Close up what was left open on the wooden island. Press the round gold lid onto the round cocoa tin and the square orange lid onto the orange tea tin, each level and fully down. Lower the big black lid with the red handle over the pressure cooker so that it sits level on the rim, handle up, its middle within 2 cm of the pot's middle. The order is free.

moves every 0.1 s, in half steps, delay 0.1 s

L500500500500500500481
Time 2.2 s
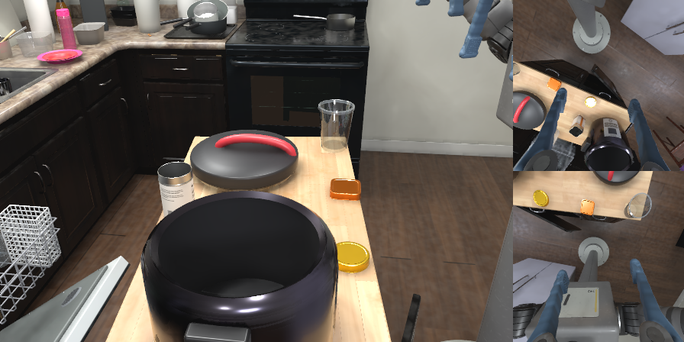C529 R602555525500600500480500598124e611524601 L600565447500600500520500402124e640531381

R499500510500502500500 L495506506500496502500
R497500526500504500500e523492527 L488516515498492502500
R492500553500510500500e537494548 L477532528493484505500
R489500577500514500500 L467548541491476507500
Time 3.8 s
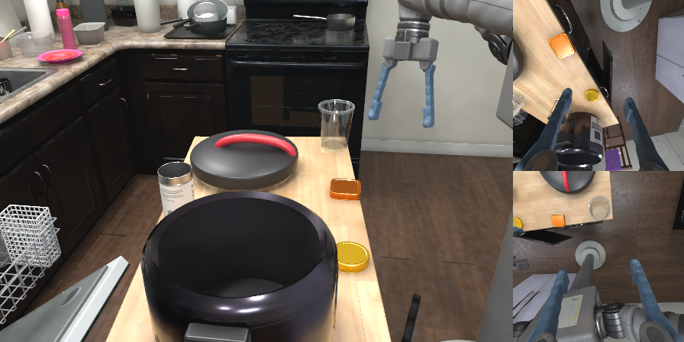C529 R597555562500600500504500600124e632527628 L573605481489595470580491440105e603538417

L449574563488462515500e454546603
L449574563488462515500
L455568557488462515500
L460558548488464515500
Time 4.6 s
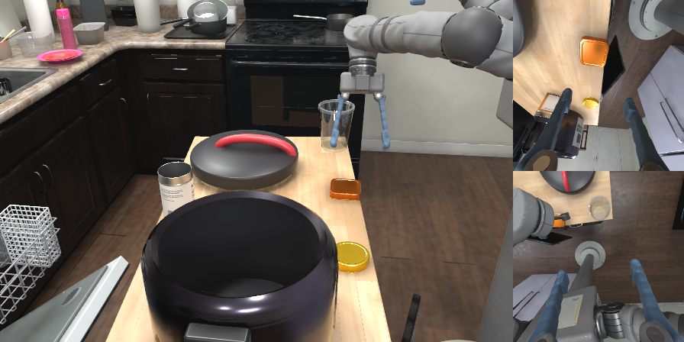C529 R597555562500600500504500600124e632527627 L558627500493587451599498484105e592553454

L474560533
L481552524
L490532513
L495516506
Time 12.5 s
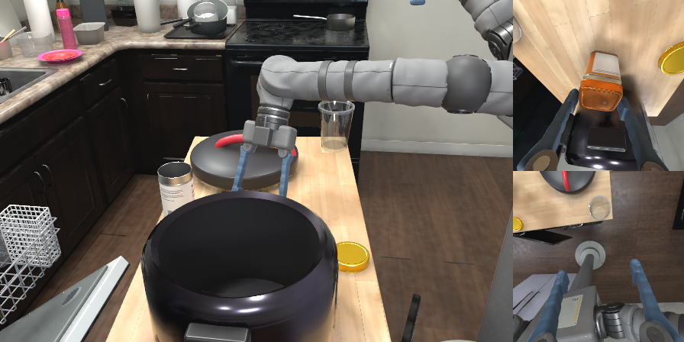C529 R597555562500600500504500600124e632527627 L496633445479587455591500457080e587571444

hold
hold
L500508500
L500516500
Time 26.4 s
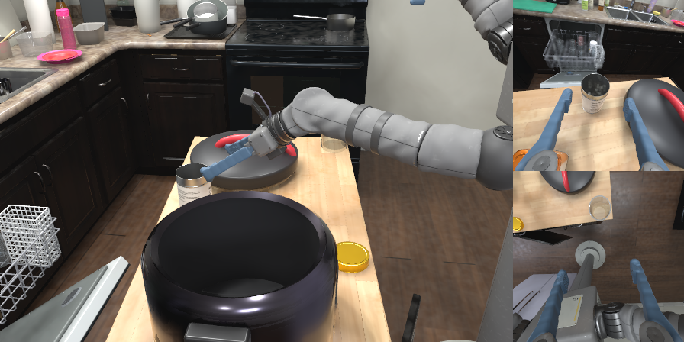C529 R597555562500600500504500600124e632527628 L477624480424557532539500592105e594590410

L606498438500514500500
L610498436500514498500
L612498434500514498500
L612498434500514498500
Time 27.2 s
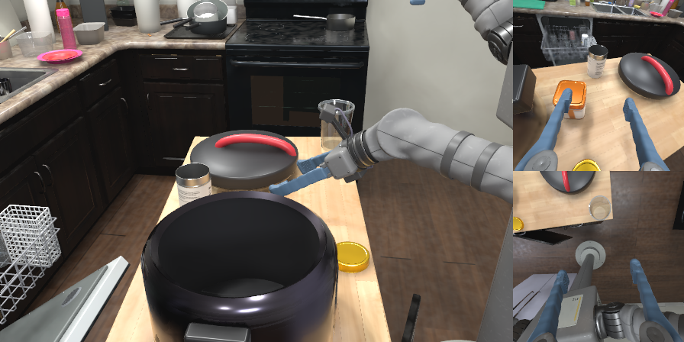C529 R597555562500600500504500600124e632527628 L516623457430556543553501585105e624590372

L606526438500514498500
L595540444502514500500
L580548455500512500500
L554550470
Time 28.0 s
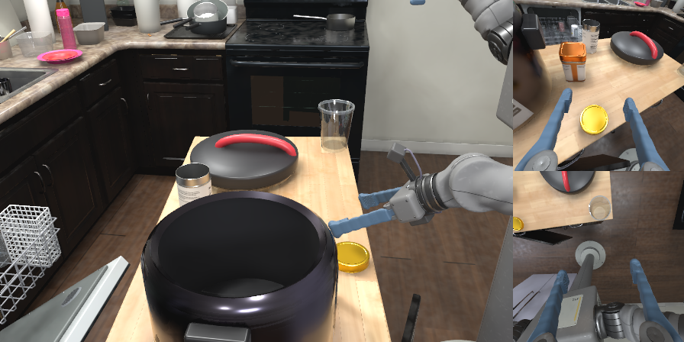C529 R597555562500600500504500600124e632527628 L542635442435557551562500578105e651591359

hold
L500514500
L500530500
L500552500
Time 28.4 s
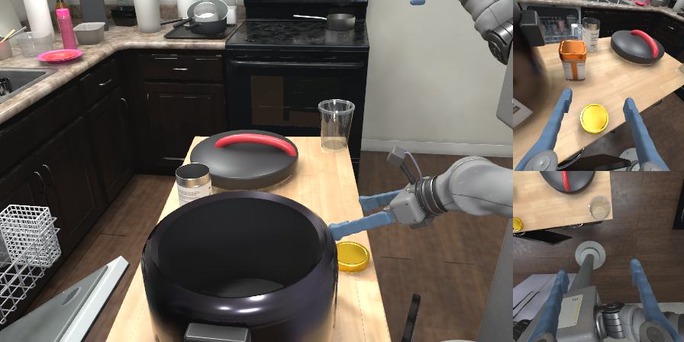C529 R597555562500600500504500600124e632527627 L542637442436557551562500578105e651591359

L500564500
L502572500
L500570500
L500560500e491514505
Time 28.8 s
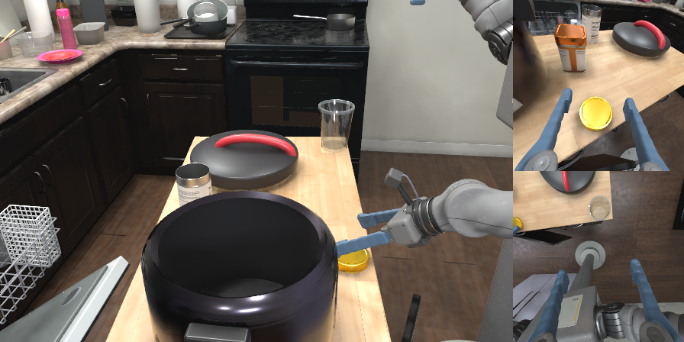C529 R597555562500600500504500600124e632527627 L542648442436557551563500578105e650595359

L500548500
L500536500
L500528498
L500516500
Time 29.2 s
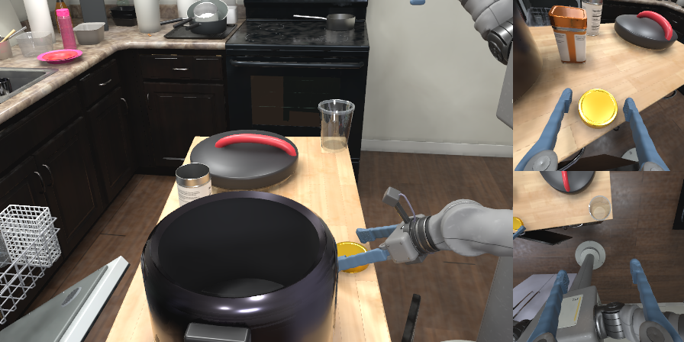C529 R597555562500600500504500600124e632527628 L542657442436557551562500578105e649597360

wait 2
L500500500500500500460
L500500500500500500460
L500500500500500500460
hold
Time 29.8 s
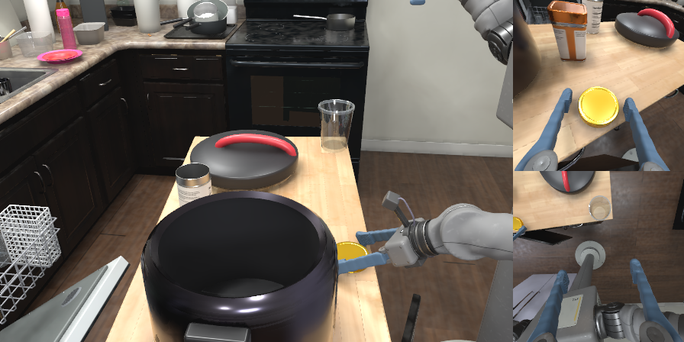C529 R597555562500600500504500600124e632527627 L542658442436557551562500578105e649598360

L500500500500500500460
L500500500500500500460
L500500500500500500490
L500500500500500500490
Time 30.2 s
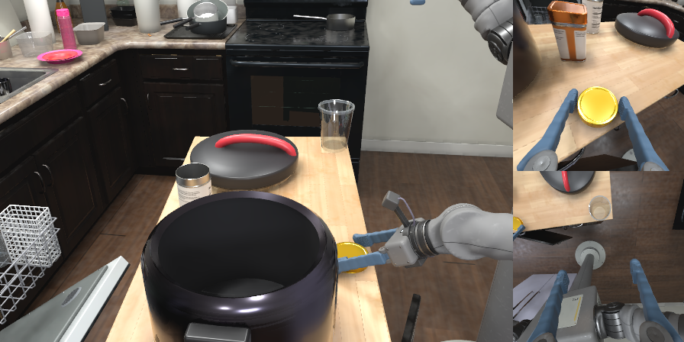C529 R597555562500600500504500600124e632527628 L542658442436557551562500578083e649598360

L500500500500500500490
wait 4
L498482502
L491460505
L477430511
L462412520500496500500
L446398528500490500500
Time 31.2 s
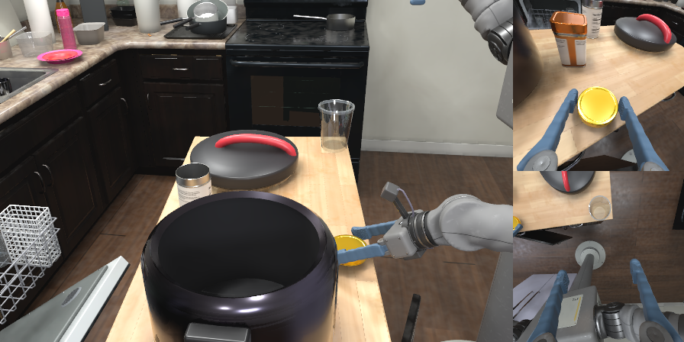C529 R597555562500600500504500600124e632527627 L541652442435557551562500578083e648596360

L436394533500484500500
L429392536500482500500e430474530
L425394538500482500500e423468536
L423396540500484500500
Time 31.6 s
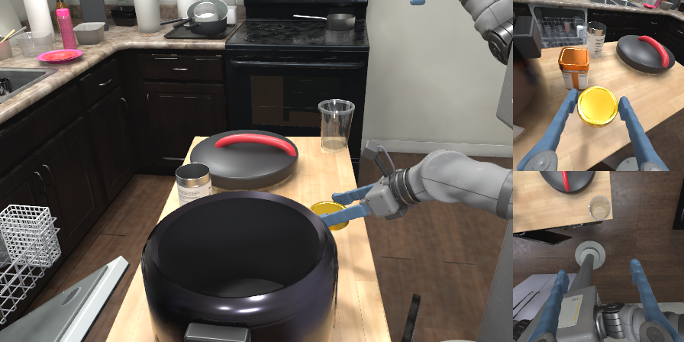C529 R597555562500600500504500600124e632527627 L530634448432557546556500583083e638593364

L419404541500484500500
L410428546500486502500
L399456553500488502500
L389484558500486502500
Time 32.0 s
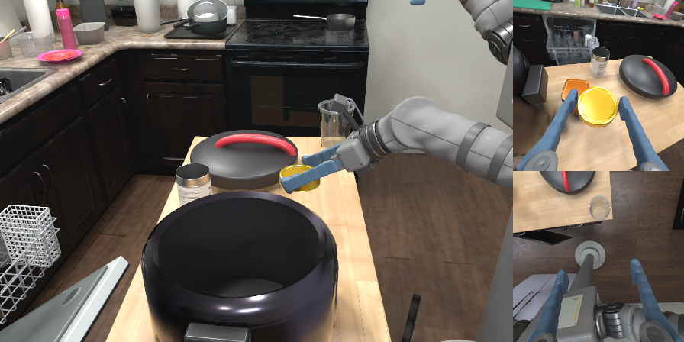C529 R597555562500600500504500600124e632527627 L515617455428557540548500588083e623587373

L387502560500484502500
L391512556500484502500e417498597
L402514551498484502500
L423510540498488502500
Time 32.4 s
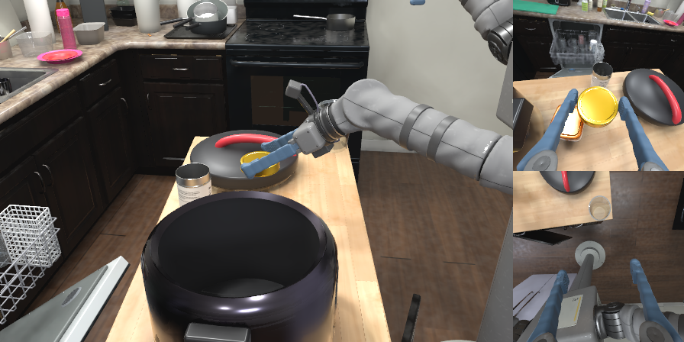C529 R597555562500600500504500600124e632527627 L495615466425557534541500591083e606587389

L446508528500492502500
L470506513
hold
hold
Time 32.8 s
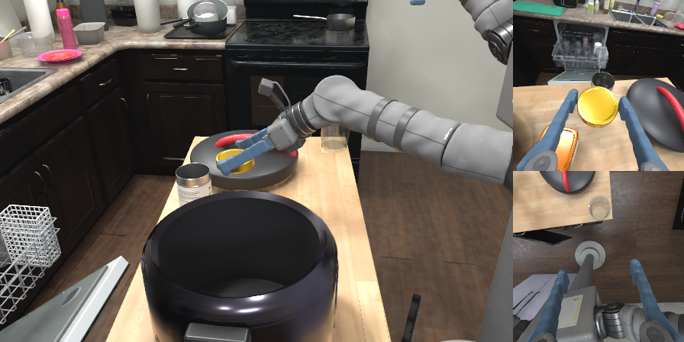C529 R597555562500600500504500600124e632527627 L484617472423557529535500594083e599587400

hold
L487502509500500504500
L470504519501500508500
L446506534502500514500
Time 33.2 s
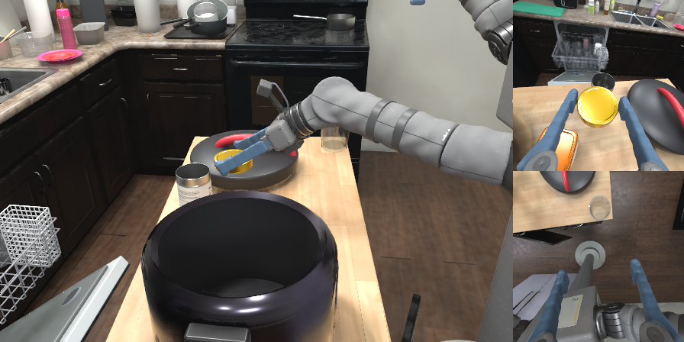C529 R597555562500600500504500600124e632527628 L483617472422556529535500594083e598587401

L429508542504500519500
L420510547503500523500
L420510545503498523500
L438514535504498519500
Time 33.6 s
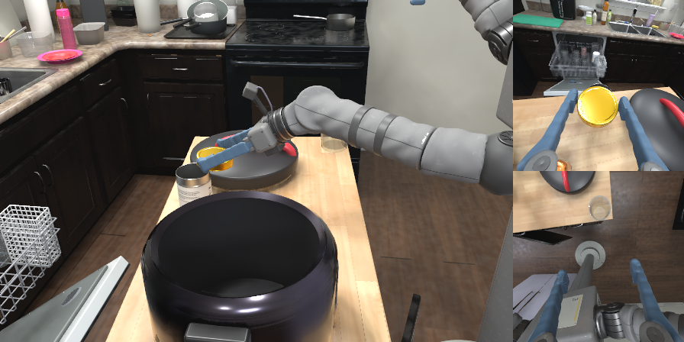C529 R597555562500600500504500600124e632527627 L471618479418548530536502593083e594592412

L457518525502498514500
L476526513
L489530507
L496528502
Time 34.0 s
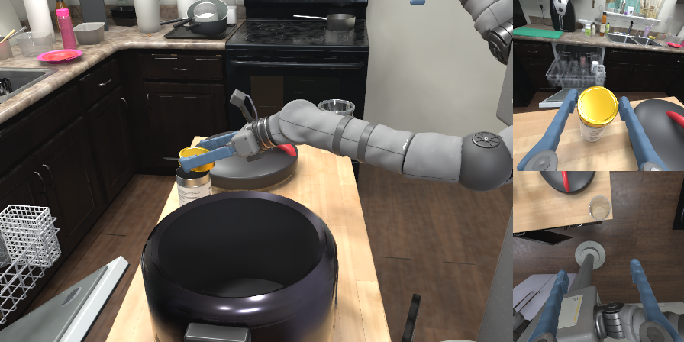C529 R597555562500600500504500600124e632527627 L462621484414540530535504594083e591597422

L498524500
L494514499
L490506501
L486502502
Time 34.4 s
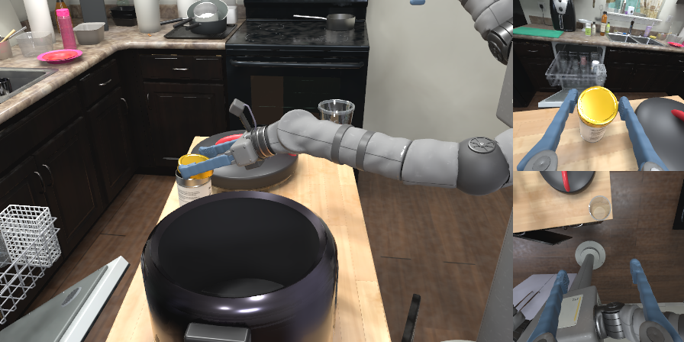C529 R597555562500600500504500600124e632527628 L461626484413539530534504594083e591599424

L486502502
L490504503499500494500
L492504501497500488500
L494506499496500481500
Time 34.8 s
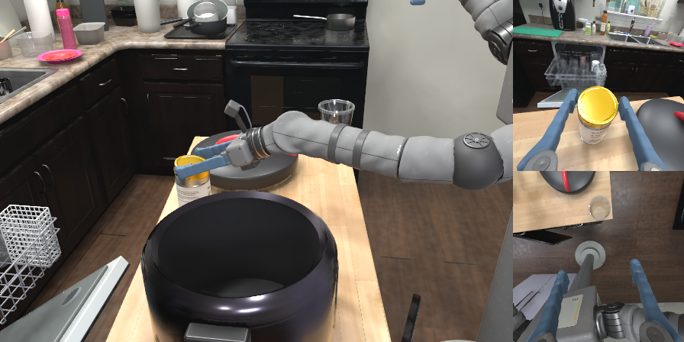C529 R597555562500600500504500600124e632527627 L459626485414540530535504594083e590598427

L498508502497500477500
L498508500497500477500
L498508502496500479500
L498510500498500486500
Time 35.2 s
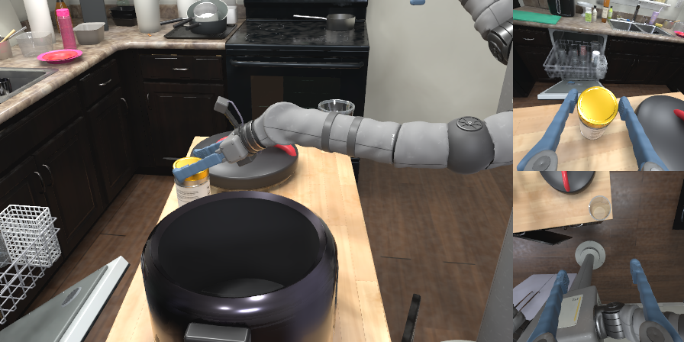C529 R597555562500600500504500600124e632527627 L459628485419551530535501594083e588593433

L500514500
L500512500
hold
hold
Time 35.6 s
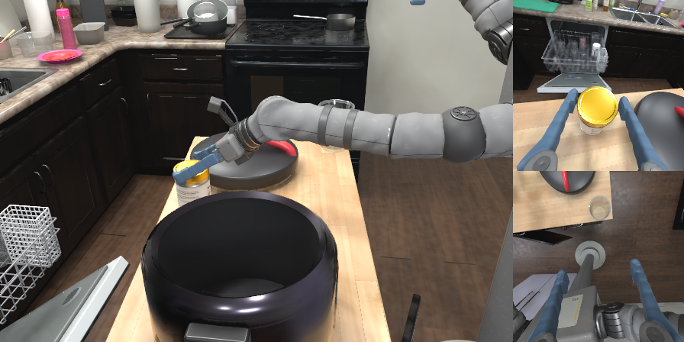C529 R597555562500600500504500600124e632527627 L458629485423557529535500594083e587592438

hold
L500508500
L500514500
L500520500
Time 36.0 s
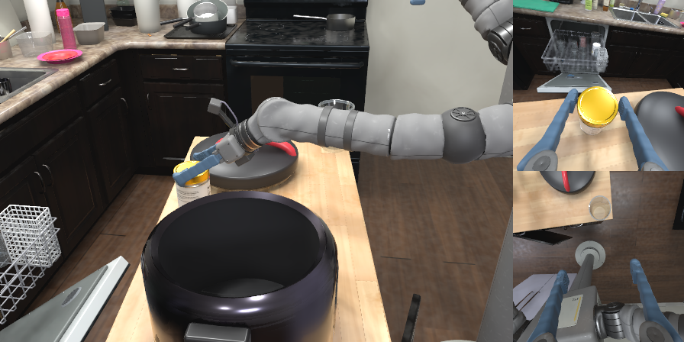C529 R597555562500600500504500600124e632527627 L458630485423557529535500594083e587592438

L500522500
hold
hold
L500522500
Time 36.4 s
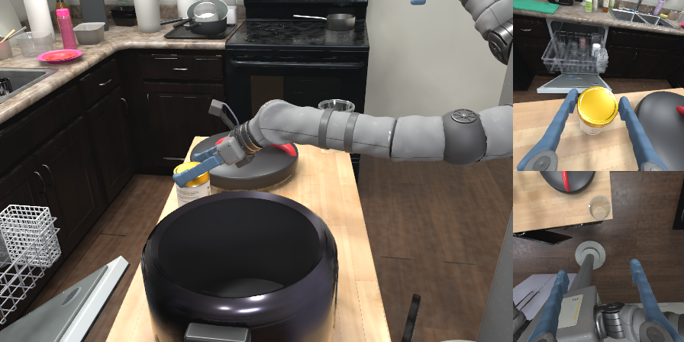C529 R597555562500600500504500600124e632527627 L458631485422556529535500594083e588593438

L498520500
L498510500
L500500500
L500490500
L500484500
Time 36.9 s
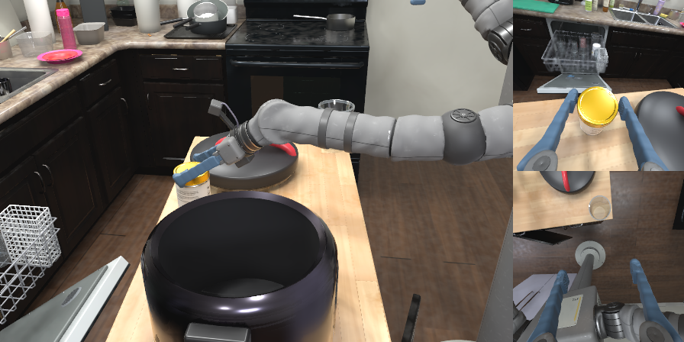C529 R597555562500600500504500600124e632527628 L458631485423556529535500594083e588593438

L500482500
L500486500
hold
hold
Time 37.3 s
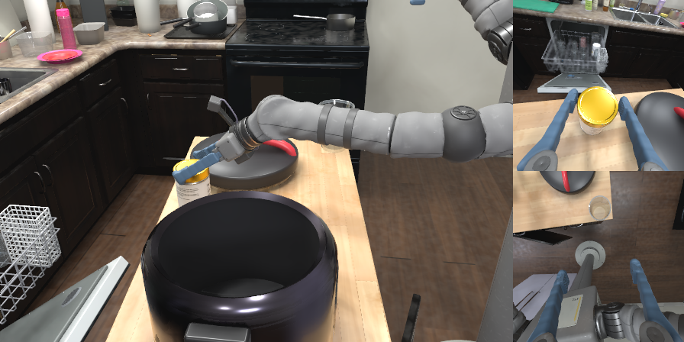C529 R597555562500600500504500600124e632527628 L458629485423557529535500594083e587591438

hold
L500504500
L500510500
L500516500
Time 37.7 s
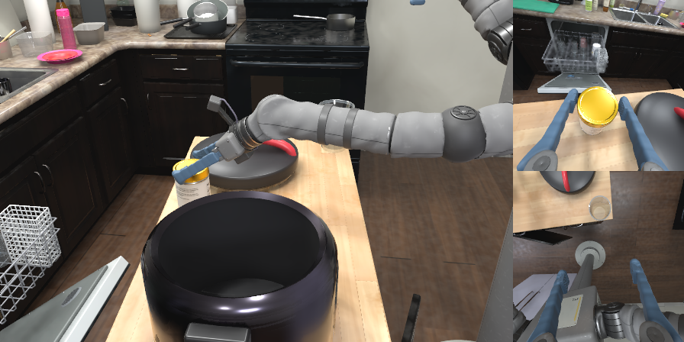C529 R597555562500600500504500600124e632527627 L458629485423557529535500594083e587591438

L500514500500500500522
L500510500
hold
L500506500
hold
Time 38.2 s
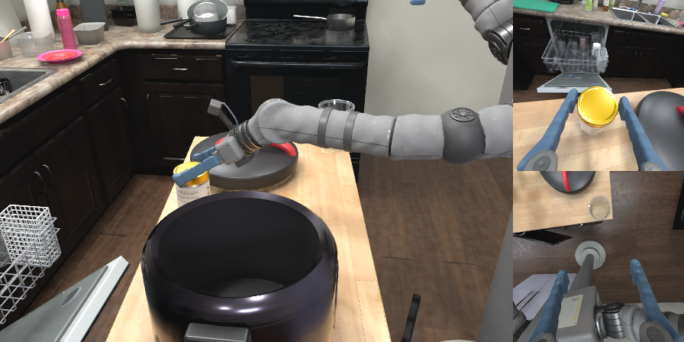C529 R597555562500600500504500600124e632527627 L458631485423557529535500594083e587592439

hold
hold
hold
L500498500
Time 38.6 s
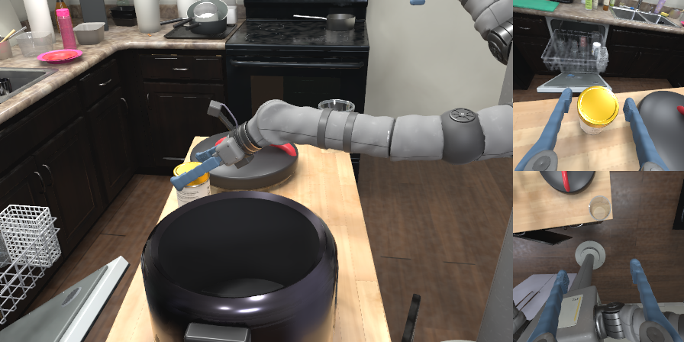C529 R597555562500600500504500600124e632527627 L458631485423557529535500594105e587593439

L500482500
L500462500
L500436500
L500424500
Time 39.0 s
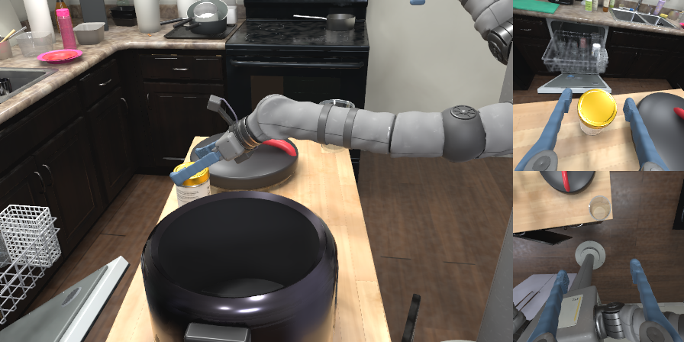C529 R597555562500600500504500600124e632527628 L458627485423557529535500594105e587591438

L500428500
L502446500
L500470500
hold
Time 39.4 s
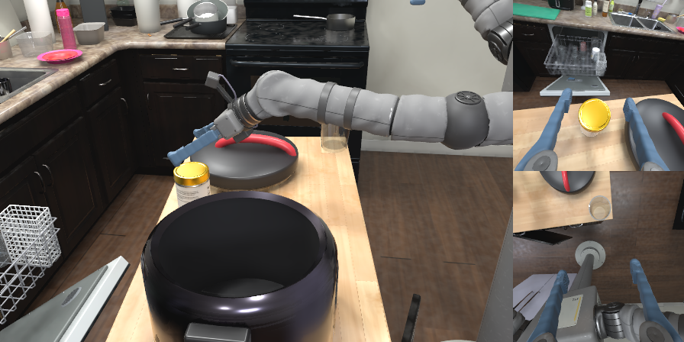C529 R597555562500600500504500600124e632527628 L458615485423557529535500594105e587585438

hold
L500500500
hold
L502500502500500500460
L513502514498500500460
L525504529498498498460
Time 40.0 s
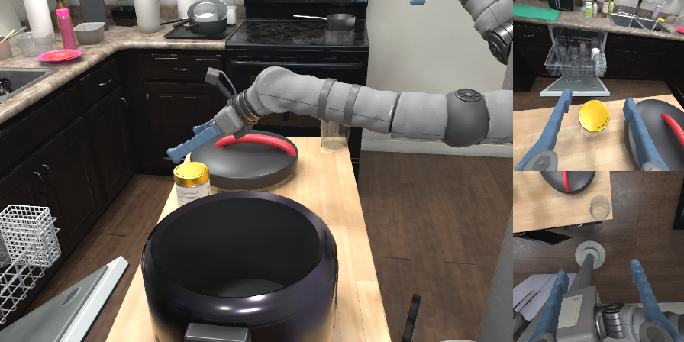C529 R597555562500600500504500600124e632527627 L458614485423557529535500594105e587584438

L544508551499496494500
L560512571499496492460
L573514585497496490480
L580514592497494490500
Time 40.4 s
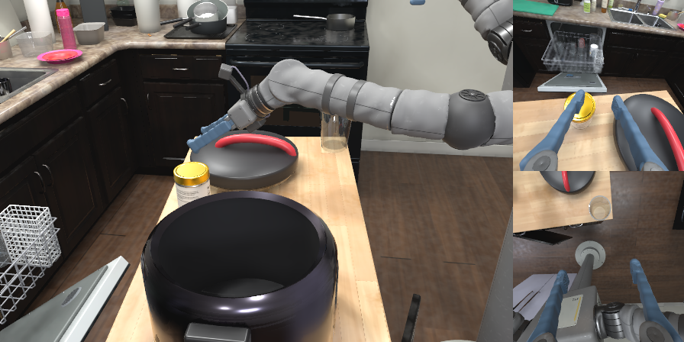C529 R597555562500600500504500600124e632527628 L467616495424559527533500594052e587583435

L584514596497494490500
L583516598497494488500
L581514598495494487500
L583516598495494487500
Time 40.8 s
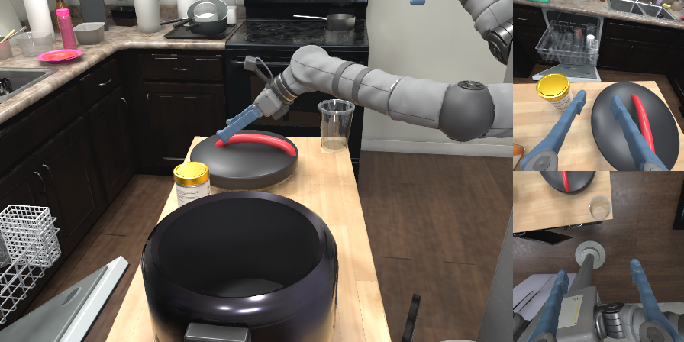C529 R597555562500600500504500600124e632527627 L482619512427565523529499596050e587580436

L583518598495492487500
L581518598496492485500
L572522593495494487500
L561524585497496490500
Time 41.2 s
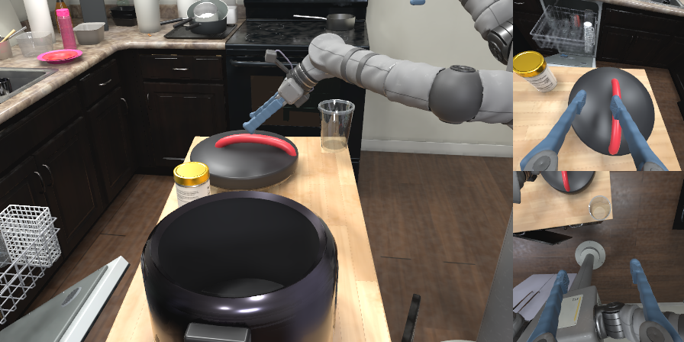C529 R597555562500600500504500600124e632527627 L496622530431571518525500597050e587576447

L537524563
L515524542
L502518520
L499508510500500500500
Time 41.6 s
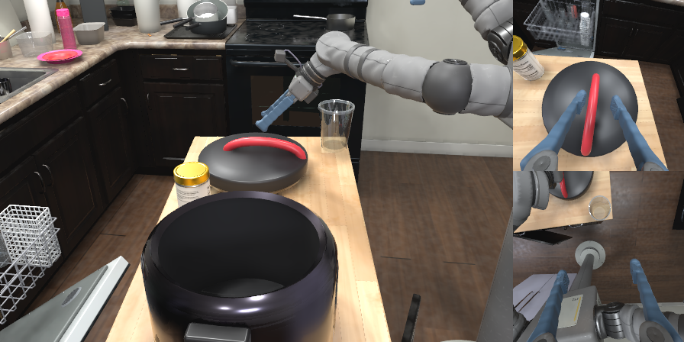C529 R597555562500600500504500600124e632527627 L503626540434573516523500597050e588576458

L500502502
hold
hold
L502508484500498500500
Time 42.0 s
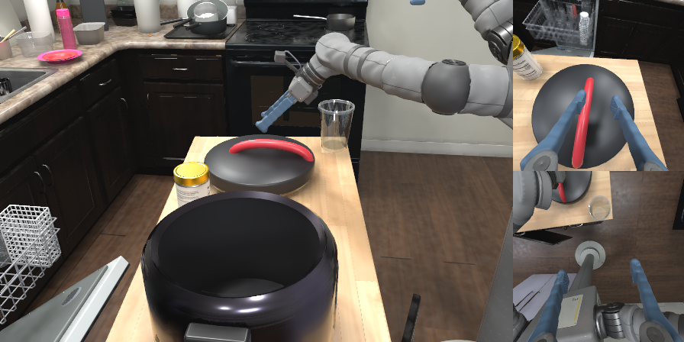C529 R597555562500600500504500600124e632527627 L502627542434573516523500597050e588577459

L502516468500496500500
L496534461
L491550469
L488556483500498500500
